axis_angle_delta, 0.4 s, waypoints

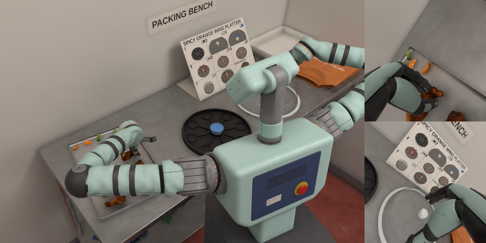R 423 -331 242, 0 0 -100, 100 0 0, 81, tips 13 -10 103, 18 89 104, 3 90 105. L 468 299 35, -8 0 -100, -99 9 8, 14, tips 12 -27 104, 17 -53 105, 3 -54 105. Base. Camera -468 505 1024, 68 -31 -66, -42 -91 -1

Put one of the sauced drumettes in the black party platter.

right position: 0.0 0.0 0.0; rotation: 1.00 -0.08 -0.01 0.1
left position: -2.2 -7.7 4.2; rotation: 0.00 0.00 -1.00 13.5; gripper: 0.0; thumb: 0.1 -1.0 -0.3; index: 0.0 0.6 -0.2; middle: 0.0 0.4 -0.1
